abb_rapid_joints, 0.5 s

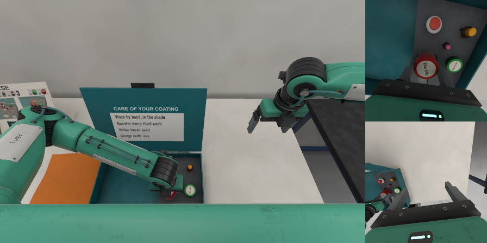R joints 107 63 -116 131 -92 77 -113, 428 -275 324, 1 -1 -100, 1 -100 1, 100. L joints 62 24 -113 123 49 -79 108, 297 55 88, 0 1 -100, -1 -100 -1, 61. Torso joints 808. Base. Head 0 54. Camera 128 -2 789, 58 0 -82, 0 -100 0
T_ROB_R: MoveAbsJ [106.8,62.5,-115.7,131.4,-92.0,77.2,-113.0], vmax, fine, tool0;
T_ROB_R: g_MoveTo 99.8;
T_ROB_L: MoveAbsJ [62.0,24.3,-113.1,123.2,48.6,-79.0,108.2], vmax, fine, tool0;
T_ROB_L: g_MoveTo 60.8;
Set_torso [808.0];
Set_base [0.0,0.0,0.0];
Set_head [-0.1,54.5];

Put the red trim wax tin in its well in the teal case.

T_ROB_R: MoveAbsJ [106.7,62.5,-115.7,131.4,-92.1,77.1,-113.0], vmax, fine, tool0;
T_ROB_L: MoveAbsJ [61.8,23.8,-113.9,121.2,48.3,-77.5,107.5], vmax, fine, tool0;
T_ROB_L: g_MoveTo 52.9;
Set_base [0.0,-0.1,0.0];
